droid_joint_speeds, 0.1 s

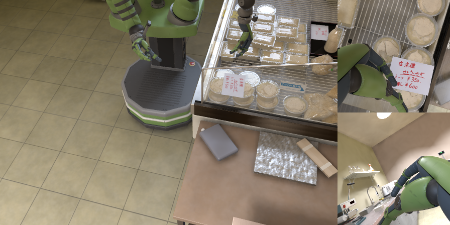R joints -38 45 -5 117 9 -74 38, 650 177 1100, 58 79 -18, 72 -40 56, 29, tips 16 9 146, 15 72 143, 6 35 80. L joints 82 -7 33 133 6 26 79, 391 507 955, 64 -41 -66, 38 -57 73, 23, tips 16 -13 146, 15 -67 144, 6 -35 80. Torso joints 432. Camera 1735 566 2183, -59 -19 -79, -23 97 -6

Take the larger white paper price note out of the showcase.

[-0.15, 0.26, 0.15, -0.11, 0.58, -0.51, -0.10, 0.77, 0.000, 0.000, 0.000, 0.000, 0.000, 0.000, 0.000, 0.000, 0.000, 0.07, 0.15, -0.05, 0.13, 0.21, -0.16, 0.36, 0.83, 0.000, 0.000, 0.000, 0.000, 0.000, 0.000, 0.000, 0.000, 0.000, 0.000]
